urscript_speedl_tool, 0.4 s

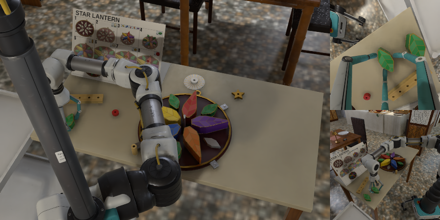R -446 1278 977, 0 100 0, -19 0 98, 57, tips 0 -35 200, 30 17 199, -30 17 200. Base. Camera 1304, -3 78 63, 100 4 0

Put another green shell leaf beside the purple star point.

speedl(in_tool([-0.001, 0.000, 0.001, 0.00, 0.00, 0.00]), a=5)
rq_move(209)
set_thumb([0.000, 0.022, -0.002])
set_index([-0.016, -0.008, 0.000])
set_middle([0.019, -0.010, -0.002])
set_base([0.000, 0.000, 0.000])
